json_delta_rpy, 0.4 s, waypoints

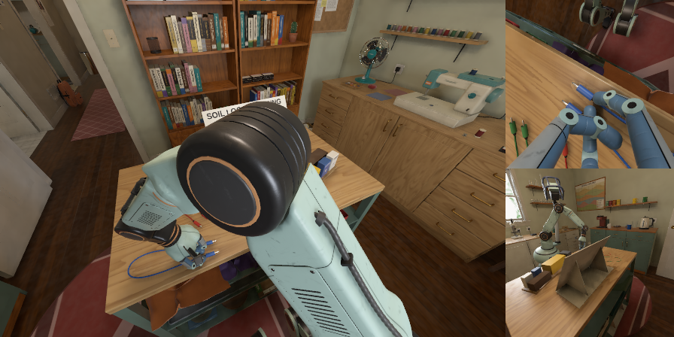R 359 166 827, -7 -37 -92, 17 91 -38, 21, tips 0 29 102, 12 7 147, -12 7 147. Base. Camera 55 168 1413, 65 -38 -66, -51 -86 0

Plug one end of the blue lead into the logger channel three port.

{"arm": {"position": {"x": -0.1, "y": -0.5, "z": -11.1}, "rotation": {"roll": 0.1, "pitch": -0.1, "yaw": 0.0}, "thumb": {"thumb_x": 0.0, "thumb_y": -0.6, "thumb_z": 0.2}, "index": {"index_x": 0.0, "index_y": -0.7, "index_z": -0.3}, "middle": {"middle_x": 0.0, "middle_y": -0.7, "middle_z": -0.3}}, "base": {"forward": 0.0, "left": 0.2, "turn_left": 0.0}}
